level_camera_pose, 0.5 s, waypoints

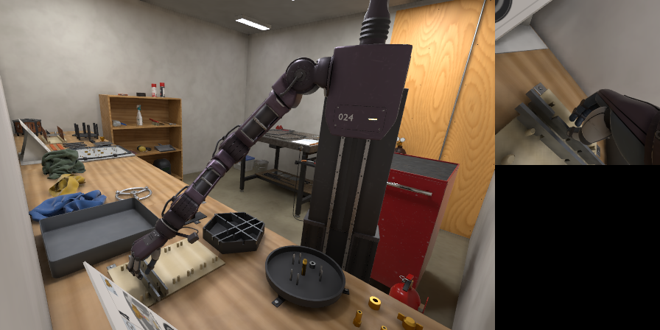R -254 470 537, -20 98 5, -71 -11 -69, 8, tips 12 29 105, 20 50 105, 6 50 105, -8 33 55, -18 33 50. Base. Camera 521, 2 27 96, 100 -6 0
R436617384480598505429489431008t500500500i500500500m500500500r500500500l500500500 B500500500

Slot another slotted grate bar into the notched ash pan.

R436622384480598505429489431008m500499500r500500499l500500499
